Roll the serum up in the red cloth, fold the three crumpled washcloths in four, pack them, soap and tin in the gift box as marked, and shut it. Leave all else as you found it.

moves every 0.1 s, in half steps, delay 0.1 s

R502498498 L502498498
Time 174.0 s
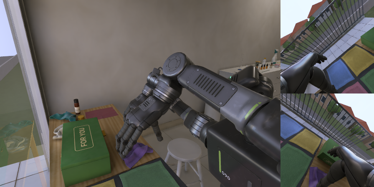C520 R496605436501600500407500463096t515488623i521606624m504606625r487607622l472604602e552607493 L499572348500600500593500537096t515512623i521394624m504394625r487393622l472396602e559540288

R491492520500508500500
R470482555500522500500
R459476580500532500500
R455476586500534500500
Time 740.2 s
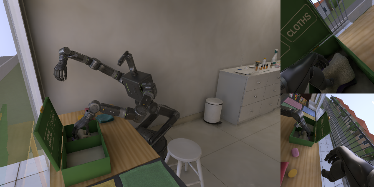C520 R349585571500600500489500401028t515526624i521568626m504568625r487569622l472571609e394571649 L400662490500600500593500537046t515484624i521423626m504423625r487422622l473420609e497636513

L502522502t500502500i500498500m500498500r500498500l500497500
L502514502t500503500i500497500
Lm500498500l500498500
Lt500503500i500497500m500498500
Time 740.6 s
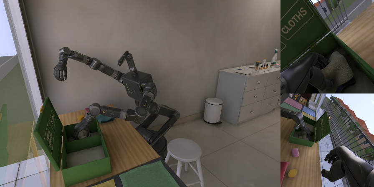C520 R349585571500600500489500401028t515526624i521568626m504568625r487569622l472571609e394571649 L400665490500600500593500537049t515485624i521421626m504421625r487420622l472418609e497637513

Lt500504500i500496500m500497500r500498500l500499500
Lt500506500i501495500m501496500r500497500l500498500
Lt500506500m501496500
Li501497500m501497500
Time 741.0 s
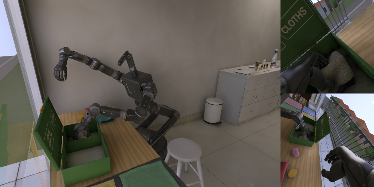C520 R349586571500600500489500401028t515526624i521568626m504568625r487569622l472571609e394571648 L400666490500600500593500537057t515489624i521417625m504418625r487418622l472416609e497637513

Lt500506500i500496500m500495500r500497500l500497500
Lt499506500
Lt499506500i500495500m500495500r500496500l500496500
Lt499506500i500495499m500498500r500497500l500497500
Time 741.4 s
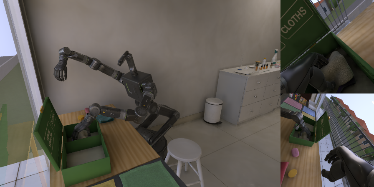C520 R349586571500600500489500401028t515526624i521568626m504568625r487569622l472571609e394571649 L400666490500600500593500537066t515494624i521413625m504413625r487415622l472412609e497637513

Lt499506499i500494499m500497500r500495500l500496499
Lt499506499i500495499
Lt500506499i500494500m499496500r500495500l500496498
L500498502m499496500l500497499
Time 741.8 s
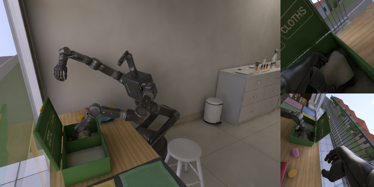C520 R349585571500600500489500401028t515526624i521568626m504568625r487569622l472571609e394571649 L400666490500600500593500537078t515501624i521406625m504410625r487410622l472409608e497637513

Lt500504500i500499500m499495500r500497500l500496499
Lt500503500i500501500m500496500r500496500l500495498
Lt500503500i500500501l500496498
Lt500504500i500498501m500497500r500496500l500495498
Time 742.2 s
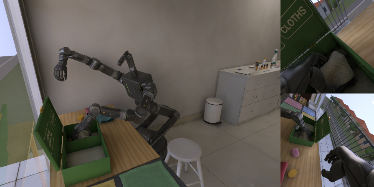C520 R349585571500600500489500401028t515526624i521568626m504568625r487569622l472571609e394571649 L400666490500600500593500537085t515505624i521405625m504405625r487405622l473405607e497637513

Lt500500501m500498500
Lt500498501
L500498500t500499501i500497500m500497500r500497499l499497498
hold
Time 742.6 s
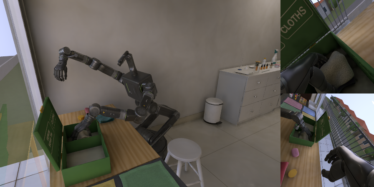C520 R349585571500600500489500401028t515526624i521568626m504568625r487569622l472571609e394571649 L400666490500600500593499537088t515505624i521402626m504403625r487402622l472402606e497637513

Lt500502500i500497500m500497500r500496500l500497499
Lt500503500i500497500m500497500r500496500l500495498
hold
hold
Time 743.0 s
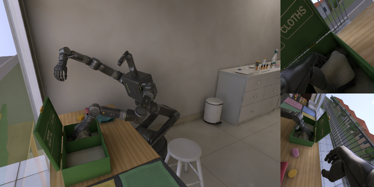C520 R349585571500600500489500401028t515526624i521568626m504568625r487569622l472571609e394571649 L400666490500600500593500537095t515508624i522397625m504399625r487397622l472399604e497637513

hold
hold
L502484502
L502472502
L500464502
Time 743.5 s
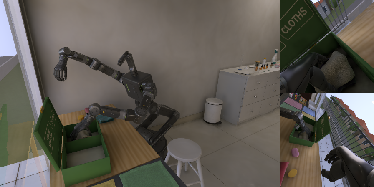C520 R349585571500600500489500401028t515526624i521568626m504568625r487569622l472571609e394571649 L400663490500600500593500537096t515509624i522397625m504398625r487397621l473400604e497636513

L500464504
L500456508
L501446514
L501442518e490470498
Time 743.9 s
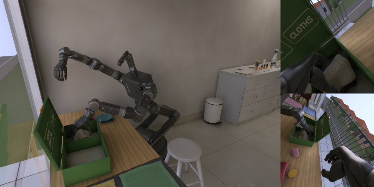C520 R349585571500600500489500401028t515526624i521568626m504568625r487569622l472571609e394571649 L400655491500600500593500537096t515509624i522397625m504398625r487397621l473400604e495632513

L501440518
L503440516
L501446516
L500466510
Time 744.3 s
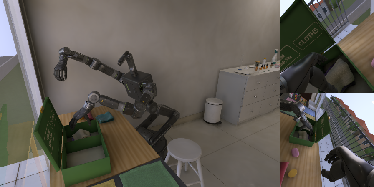C520 R349585571500600500489500401028t515526624i521568626m504568625r487569622l472571609e394571649 L400643494500600500593500537096t515509624i522397625m504398625r487397621l473400604e493626512

L500486504
hold
hold
L502500500t500497501i499502500m500503500r500503500l499501501
L502502500t500494501i499501500m500501500r500506500l500503502
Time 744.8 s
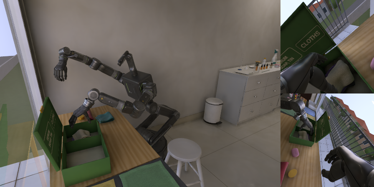C520 R349586571500600500489500401028t515526624i521568626m504568625r487569622l472571609e394571649 L400642494500600500593500537095t515509624i521398625m504399625r487398621l473400605e493626512

L502504498t500484503i499506502m500504501
L502504496t500495500i500504500m500504500l500503502
L502502496t500498499m500505500r500505500l500503501
L502502498i501504499m500504500r500505500l500504502
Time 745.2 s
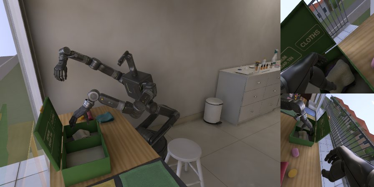C520 R349585571500600500489500401028t515526624i521568626m504568625r487569622l472571609e394571649 L400643493501600500593499537080t515499625i521404626m504404625r487404621l472405607e493626512

L502502498t500499499m500505500r500505500l500501501
L500504498t500496500i500505500m500505500r500505500l500505502
L500502498t500495500i500504500m500505500r500505500l500504501
L502502498t500495500i500507500m500505500r500505500l500505501
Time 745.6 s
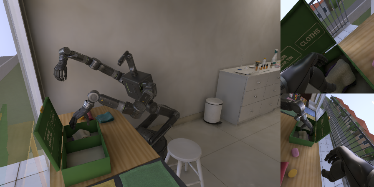C520 R349585571500600500489500401028t515526624i521568626m504568625r487569622l472571609e394571649 L400644492500600500593500537073t515497624i521409626m504409625r487410621l473411609e493627512

L502502498t500495500i500504500m500505500r500505500l500503500
L502504498t500495500i500506500m500505500r500505500l499501499
L502504498t500495500i500504500m500505500r500505500l499499499
L502504498t500495500i500507500m500505500r500505500l499500498
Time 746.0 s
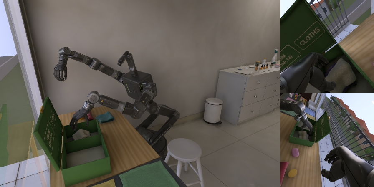C520 R349585571500600500489500401028t515526624i521568626m504568625r487569622l472571609e394571649 L400645492500600500593500537061t515491624i521415626m504415625r487416621l473417611e494627512

L500502498t500495500m500505500r500505500l499503498
L500502498t500493500i500505500m500505500r500505500l499503499
L502504498t500496500i500505500m500505500r500505500l499491499
L502504498t500494500i500505500m500505500r500505500
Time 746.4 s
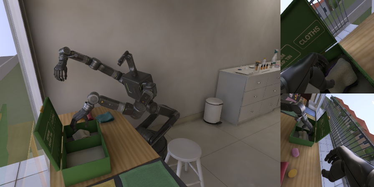C520 R349585571500600500489500401028t515526624i521568626m504568625r487569622l472571609e394571649 L400647491500600500593499537048t515485624i521421626m504421626r487422621l472417610e494628512

L502502498i500506500m500505500r500505500
L500502498t500494500i500506500m500505500r500505500
L502504498i500506500m500505500r500505500
L502504498t500494500i500506500m500505500r500505500
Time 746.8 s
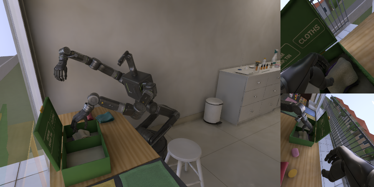C520 R349585571500600500489500401028t515526624i521568626m504568625r487569622l472571609e394571649 L400648490500600500593500537036t516479624i521429626m504427626r487429621l472410609e494628512

L502502498t499495500i500506500m500505500r500505500
L502504498i500505500m500505500r500505500
L500510500t500496500m500505500
L500514502t500496500
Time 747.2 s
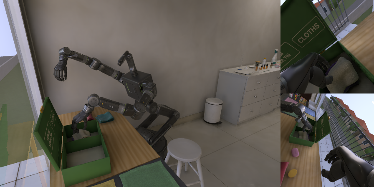C520 R349585571500600500489500401028t515526624i521568626m504568625r487569622l472571609e394571649 L400649489500600500593499537026t515475624i521434626m504433626r487434621l472410609e494629512

L500510504t500497499i500503499m500501499
Lt501492498i500505499m500503499
L502498502t500500499i500501500m500501500l501505500
Lt500496500i500502500m500502500l501510500
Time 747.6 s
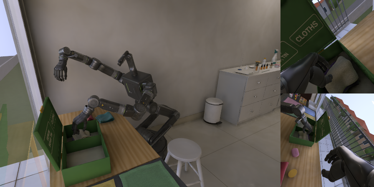C520 R349585571500600500489500401028t515526624i521568626m504568625r487569622l472571609e394571649 L400651489500600500593500537016t516468623i521439625m504437625r487435621l472411609e495630512

L502498502t500494499i500503499m500502500l500514500
L500506502m500502499l500516500
L502514502t500504501i500497500m500499500l500513500
L502516502i500495501l500509500
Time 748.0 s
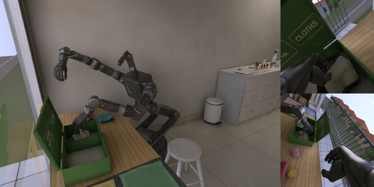C520 R349585571500600500489500401028t515526624i521568626m504568625r487569622l472571609e394571649 L400653489500600500593500537010t516464623i521441624m504438624r487435621l473429609e495631513

L504512504
L506510504
L506508504
L506508504
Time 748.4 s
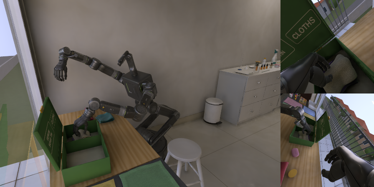C520 R349585571500600500489500401028t515526624i521568626m504568625r487569622l472571609e394571649 L401656489500600500593499537020t515471624i521436625m504436625r487435621l472433609e496633512

L504508504
L506508504
L508510504
L508510506
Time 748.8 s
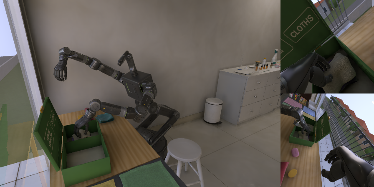C520 R349585571500600500489500401028t515526624i521568626m504568625r487569622l472571609e394571649 L402659490500600500593500537020t515471624i521436625m504436625r487435621l472433609e498634512

L508508506
L506508506
L508510504
L506510504
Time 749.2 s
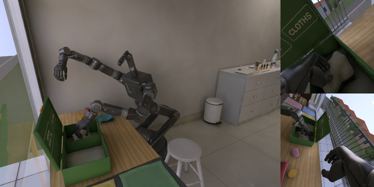C520 R349585571500600500489500401028t515526624i521568626m504568625r487569622l472571609e394571649 L403661490500600500593500537020t515471624i521436625m504436625r487435621l472433609e500636512

L506508504
L506508504
L508510504m500499500
L506510504
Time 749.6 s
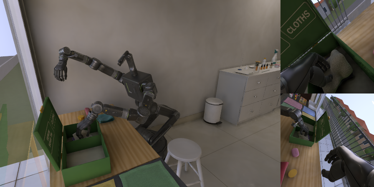C520 R349585571500600500489500401028t515526624i521568626m504568625r487569622l472571609e394571649 L405663491500600500593500537020t515470624i521436625m504436625r487435621l472433609e501637512

L506510504m500499501
Lt499501500
Li500499501
hold
L502504502
Lt500502501
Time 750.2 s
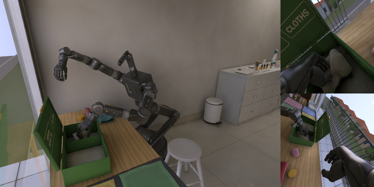C520 R349586571500600500489500401028t515526624i521568626m504568625r487569622l472571609e394571649 L405664491500600500593500537019t515470624i521436626m504435626r487435621l472433609e502637512

Lm500501500
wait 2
L500488504i500500499e496488498
L498472508t500503501
L496462510
L492460512t500502500
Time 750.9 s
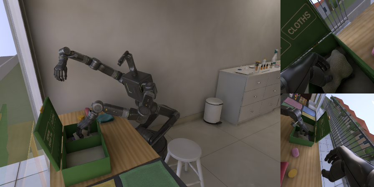C520 R349586571500600500489500401028t515526624i521568626m504568625r487569622l472571609e394571649 L405660492500600500593500537021t515472625i521436625m504436626r487435621l472433609e501635511

L479464525t500499499
L468470541
L462476550
L464478547t500499500
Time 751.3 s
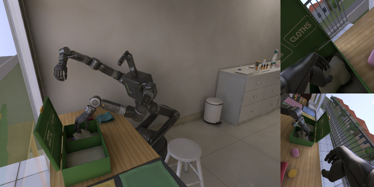C520 R349585571500600500489500401028t515526624i521568626m504568625r487569622l472571609e394571649 L398653499500600500593500537020t515471624i521436625m504436626r487435621l472433609e495632513

L477490531
L491504516
L498514506
L500514506
